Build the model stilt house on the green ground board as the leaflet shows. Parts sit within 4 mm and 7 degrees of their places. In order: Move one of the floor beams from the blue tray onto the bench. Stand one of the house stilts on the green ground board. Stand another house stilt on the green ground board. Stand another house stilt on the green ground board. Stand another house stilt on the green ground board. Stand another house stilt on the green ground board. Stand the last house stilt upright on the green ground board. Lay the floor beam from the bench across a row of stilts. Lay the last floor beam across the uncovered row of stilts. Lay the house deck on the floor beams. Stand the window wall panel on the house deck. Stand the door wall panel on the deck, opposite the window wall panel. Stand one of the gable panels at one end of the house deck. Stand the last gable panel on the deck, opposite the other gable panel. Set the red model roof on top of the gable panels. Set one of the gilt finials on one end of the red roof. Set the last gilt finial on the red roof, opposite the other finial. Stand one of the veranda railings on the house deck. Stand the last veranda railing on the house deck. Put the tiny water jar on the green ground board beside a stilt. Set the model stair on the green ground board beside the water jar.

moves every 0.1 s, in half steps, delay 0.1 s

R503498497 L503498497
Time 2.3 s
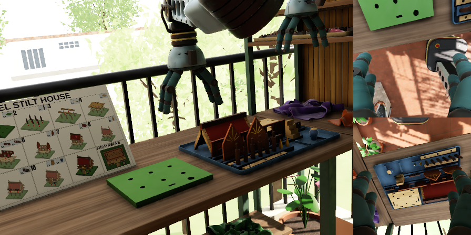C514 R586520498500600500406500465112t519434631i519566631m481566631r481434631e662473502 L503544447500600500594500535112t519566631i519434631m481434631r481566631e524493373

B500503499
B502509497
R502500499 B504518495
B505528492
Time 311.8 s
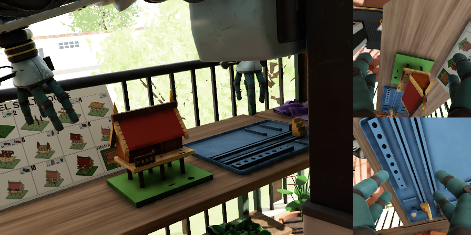C514 R553558518500600500481500598066t519459631i519541631m481541631r481459631e625481503 L427540426514598516426500567112t519566631i519434631m481434631r481566631e434493342

R629568627502596499500
R628586628502596499500
R626600629502596499500
R622604627502596499500
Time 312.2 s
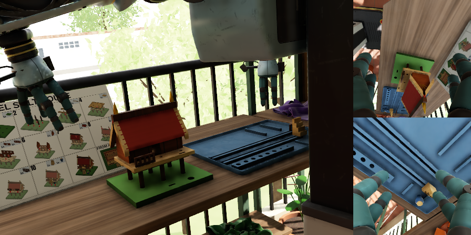C514 R573567538500600499533501594066t519459631i519541631m481541631r481459631e629477499 L427540426514598516426500567112t519566631i519434631m481434631r481566631e434493343

R610600616503586497500
R595592601503576497500
R570570574503556497500
R546548552504538499500
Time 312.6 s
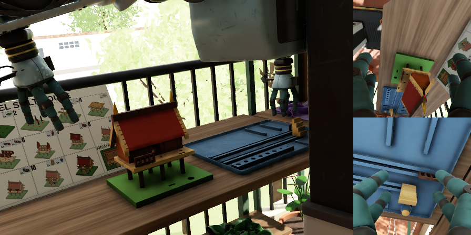C514 R591582557500600498573501568066t519459631i519541631m481541631r481459631e624484503 L427540426514598516426500567112t519566631i519434631m481434631r481566631e434493342

R525526526503522500500
hold
R501504502
hold
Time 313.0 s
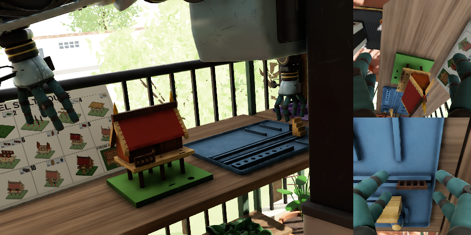C514 R597588564500600499584501554066t519459631i519541631m481541631r481459631e621489505 L427540426514598516426500567112t519566631i519434631m481434631r481566631e434493342

hold
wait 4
R497498497
hold
hold
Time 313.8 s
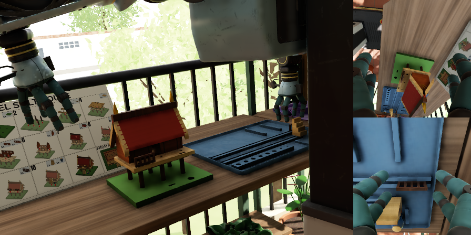C514 R597589564500600500584500554066t519459631i519541631m481541631r481459631e621490506 L427540426514598516426500567112t519566631i519434631m481434631r481566631e434493342

hold
hold
R500504497
R502512496499500498500
R503526497
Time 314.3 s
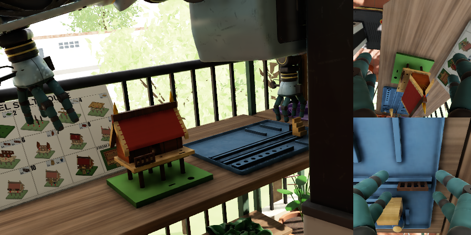C514 R596589564500600500584500554066t519459631i519541631m481541631r481459631e621490506 L427540426514598516426500567112t519566631i519434631m481434631r481566631e434493342

R502534499
R502534499
R502528499e484512506
R500518497
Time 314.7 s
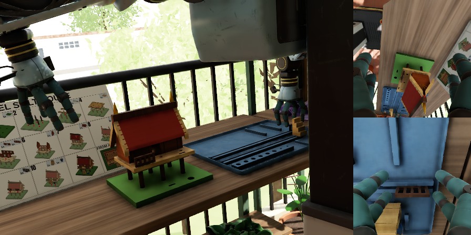C514 R596594564500600499584500554066t519459631i519541631m481541631r481459631e618493506 L427540426514598516426500567112t519566631i519434631m481434631r481566631e434493342

hold
R500502497
Rt500505500i500495500m500495500r500505500
hold
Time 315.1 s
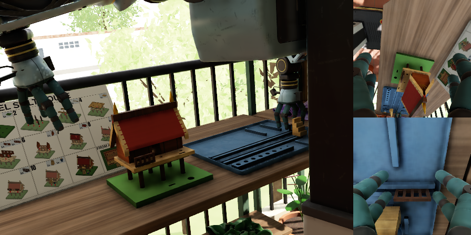C514 R596596564500600499584500554066t519459631i519541631m481541631r481459631e617494507 L427540426514598516426500567112t519566631i519434631m481434631r481566631e434493342

Ri500495500
Rt500505500i500495500m500495500r500505500
Rt500505500i500495500m500495500r500505500
Rm500499500r500501500
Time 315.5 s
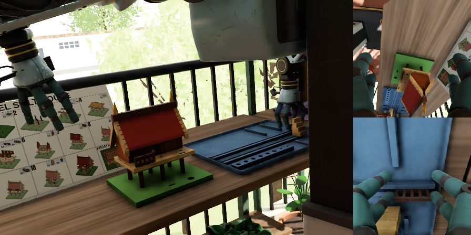C514 R596596564500600499584500554054t519465631i519535631m481536631r481464631e617494507 L427540426514598516426500567112t519566631i519434631m481434631r481566631e434493342

Rt500502499i500495499m500495499r500505499
Rt500506499i500489498m500487498r500513498
Rt500510498i500483496m500479496r500521496
Rt500510498i500484497m500479496r500521496
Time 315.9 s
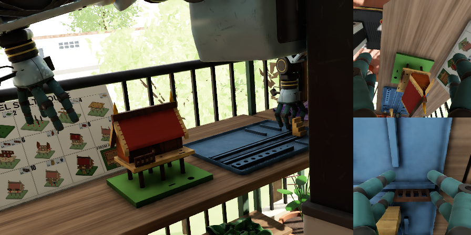C514 R596596564500600499584500554040t519471631i519527630m481535631r481465631e617494507 L427540426514598516426500567112t519566631i519434631m481434631r481566631e434493342

Rt500496501i500507502m500496500r500504500
Rr500504500
Rm500495500r500505500
Rr500506500
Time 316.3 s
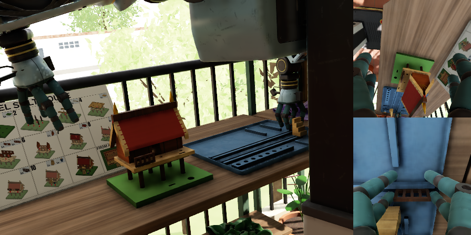C514 R597596564500600499584500554041t519470631i519527631m481535631r481465631e617494507 L427540426514598516426500567112t519566631i519434631m481434631r481566631e434493342

Rm500493500r500507500
Rm500493499r500508499
Rm500492499r500509499
Rm500491499
Rr500510499
Rm500490499
Rm500489499r500511499
R500496497m500489498r500511498
R500484497m500488498r500512498
R499466496502498499500m500487498r500513498
R490434488500490500500
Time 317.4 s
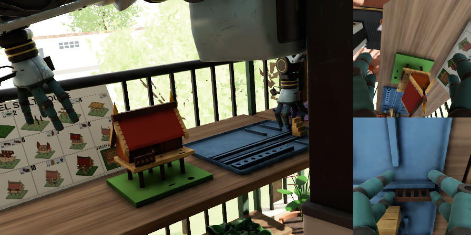C514 R596595564500600499584500554046t519469631i519531631m481535631r481465631e617493507 L427540426514598516426500567112t519566631i519434631m481434631r481566631e434493342

R478404477500478500500m500486498r500514498
R456378456500458500500
R433366436500440500500m500485497r500515497
R410362414500420500500
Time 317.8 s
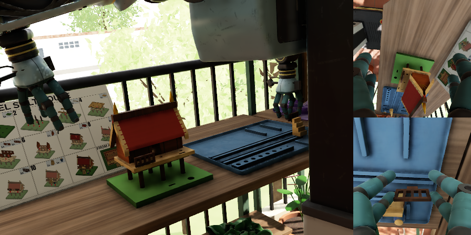C514 R594583561501600500578500562046t519469631i519531631m481535631r481465631e623486504 L427540426514598516426500567112t519566631i519434631m481434631r481566631e434493342

R396368397500404500500m500484497r500516497
R387392389498396501500m500483497
R383420384497392500500r500517497
R381452383497390500500
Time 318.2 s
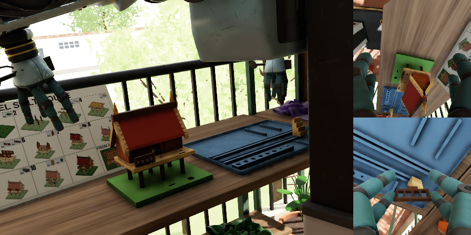C514 R578563547501600501543499591046t519469631i519531631m481535631r481466631e630477499 L427540426514598516426500567112t519566631i519434631m481434631r481566631e434493343

R380474381497388500500m500482496r500518496
R379488383498388501500m500481496
R380496381498388501500r500519496
R380498381498390501500m500480496
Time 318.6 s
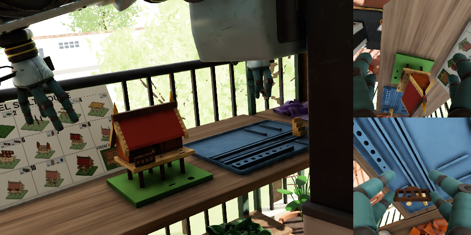C514 R560557529501600501485500599046t519469631i519531631m481534631r481466631e627479502 L427540426514598516426500567112t519566631i519434631m481434631r481566631e434493343

R381498383498390501500r500520496e419562549
R380498384498390501500m500479496e402564551
R380498384498390501500m500479495r500521495
R380498384500390500500m500478495
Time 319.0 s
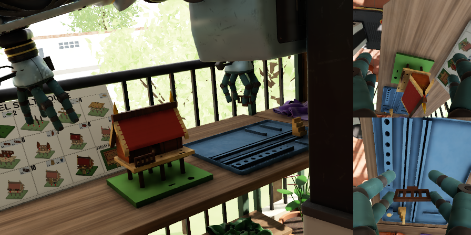C514 R541557511501600501431500573046t519469631i519531631m481534631r481466631e616488509 L427540426514598516426500567112t519566631i519434631m481434631r481566631e434493343

R381500383500390500500r500522495
R383502384500390500500m500477495
R383508384498392501500r500523495
R385528387498394501500m500476495e343544493
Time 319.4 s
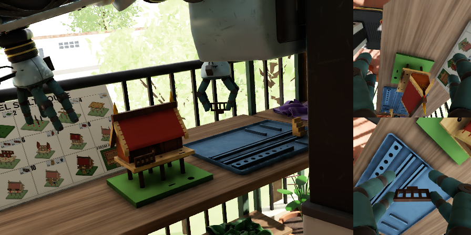C514 R521557494501600501402501521046t519469631i519531631m481534631r481466631e594499515 L427540426514598516426500567112t519566631i519434631m481434631r481566631e434493343

R389548392498398501500m500476494r500524494
R405570405498412501500m500475494
R422582422500428503500
R448574444500450503500m500474494r500525494
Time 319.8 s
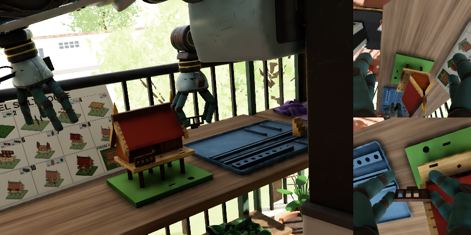C514 R504563477501600501406501467046t519469631i519531631m481534631r481466631e570506513 L427541426514598516426500567112t519566631i519434631m481434631r481566631e434493342

R470558467500468503500
R487536485m500473493r500526493
hold
Rr500527493
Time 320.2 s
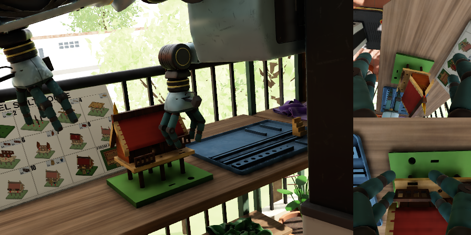C514 R496573470501600501416501446046t519469631i519531631m481534631r481466631e562510509 L427541426514598516426500567112t519566631i519434631m481434631r481566631e434493342

Rm500472493
hold
Rm500471493r500528493
Rm500471492r500528492
Rr500529492
R504500502m500470492
Rr500530492
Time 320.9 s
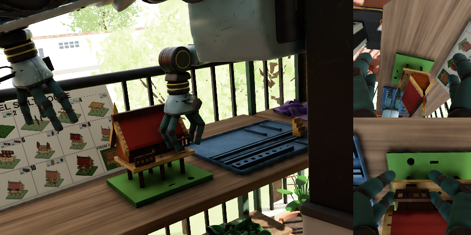C514 R496574470500600501416500445046t519469631i519531631m481534631r481466631e562511508 L427541426514598516426500567112t519566631i519434631m481434631r481566631e434493342

R506500501m500469491
Rr500531491
hold
R503498500m500468491
Rm500468490r500532491
